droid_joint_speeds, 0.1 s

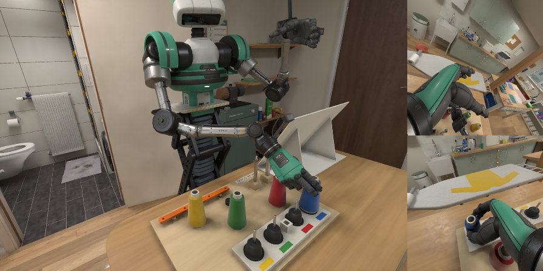R joints 29 13 -42 78 -6 -48 100, 616 -29 113, 41 55 -73, 81 -59 2, 35, tips 15 21 124, 24 70 125, 7 71 125, -10 42 56, -22 42 51. L joints 41 26 -17 127 49 -73 91, 468 25 531, 16 -94 -29, -98 -18 4, 96, tips 15 12 123, 21 -106 124, 4 -106 125, -13 -107 122, -28 -104 102. Torso joints 427. Base. Camera 842 -545 464, -78 51 -36, 56 83 -5

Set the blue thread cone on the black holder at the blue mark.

[0.00, 0.00, 0.00, 0.01, 0.00, 0.00, 0.00, 0.80, -0.004, -0.086, 0.028, 0.012, 0.043, 0.010, 0.003, 0.044, 0.019, 0.000, 0.000, 0.000, 0.000, 0.000, 0.000, 0.00, 0.00, 0.00, 0.01, 0.00, 0.00, 0.00, 0.00, 0.000, 0.000, 0.000, 0.000, 0.000, 0.000, 0.000, 0.000, 0.000, 0.000, 0.000, 0.000, 0.000, 0.000, 0.000, 0.000, 0.000, 0.000, 0.00]
